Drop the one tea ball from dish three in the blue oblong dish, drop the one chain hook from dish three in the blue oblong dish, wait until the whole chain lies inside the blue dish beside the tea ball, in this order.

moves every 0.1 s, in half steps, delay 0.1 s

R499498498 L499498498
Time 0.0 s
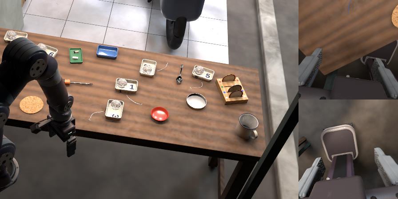C549 R463822469499600499568500426094e447701448 L367821576500600499567499426094e364705539

B503500499
B510498496
B520496493
B530494489
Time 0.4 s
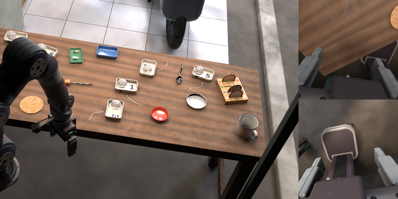C549 R465822470500600499567500426094e448701448 L370821578501600499567499426094e366705540

B540493486
B548492483
B554490481
R502500499 B559489479
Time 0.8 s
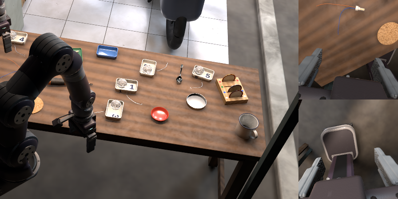C549 R486822477500600499563500422094e468701456 L396821590500600499563499422094e391705552

B562488477
B564487477
L503498497 B564487477
B563488477
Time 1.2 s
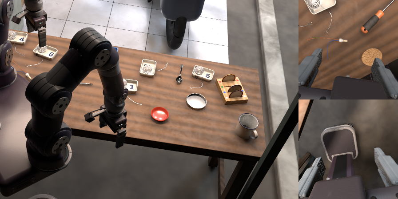C549 R512822484499600499557500418094e493701465 L431821603500600499557499418094e422705566

B559489479
B554490481
B548491483
B541493485
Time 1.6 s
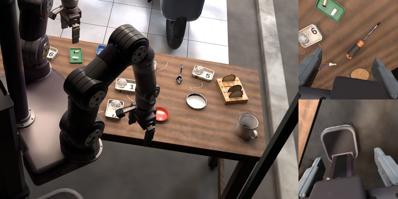C549 R535822489499600499552500415094e514700470 L461821612500600499552499415094e450705575

B532494488
B522496492
B512498496
hold
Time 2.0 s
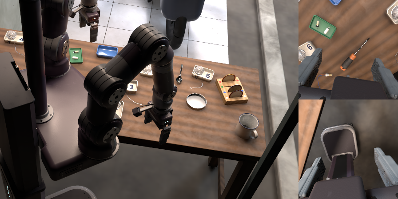C549 R546822490499600499550500414094e524700472 L475821616500600499550499413094e462705579

hold
hold
hold
hold
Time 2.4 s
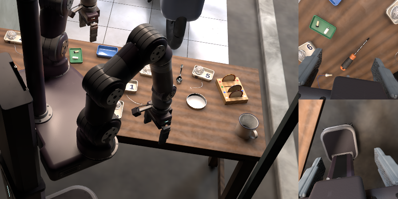C549 R544822490500600499550500414094e524700473 L473821615500600499550499414094e462705579

hold
hold
hold
L509506481500500500472
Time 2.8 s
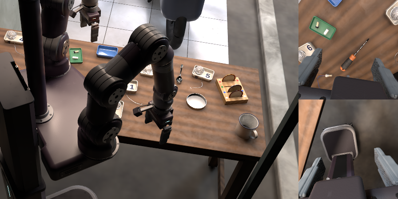C549 R545822490499600499550500414094e524701473 L474821616500600499550499413094e462705579

L524518460500498500500
L539528442
L550534426502498499500
L552538418501496497500
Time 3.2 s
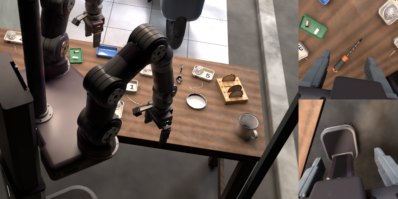C549 R545822490499600499550500414094e524701473 L482827605499600499551500414066e469707577

L553542416
L553544416499496498500
L554546417499496498500
L552548418499496498500
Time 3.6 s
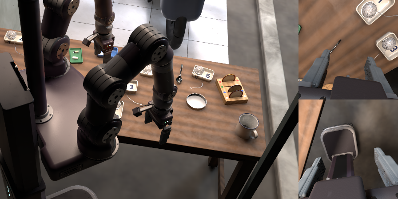C549 R545822490499600499550500414094e524701473 L493837587499600500554500416066e482712573

L551552419
Re499500498 L550554422501498497500e580546474
L551556424501498497500e580550467
L549558431e568558457
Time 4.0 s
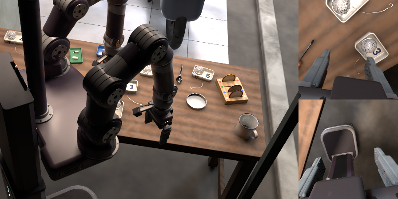C549 R545822490500600499550500414094e524701473 L503849570499600500556501417066e499722567

L545558440499498498500e557558456
L530548451
L520534467
L510518484
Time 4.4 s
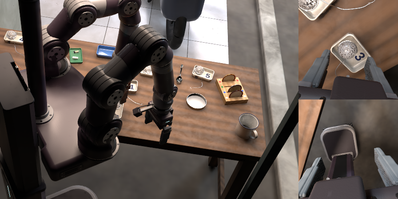C549 R545822490499600499550500414094e523701472 L510859560499600500556501417066e508731560

hold
hold
hold
hold
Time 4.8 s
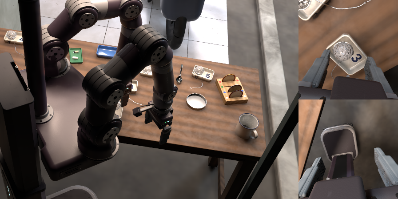C549 R545822490499600499550500414094e523701472 L511861560500600500556500417066e510733559

hold
hold
L497496499
hold
hold
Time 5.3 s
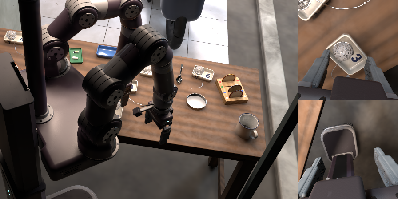C549 R545822490499600499550500414094e523701472 L511860560500600500556500417066e509733559

hold
L490512502
L483526506
L485532507
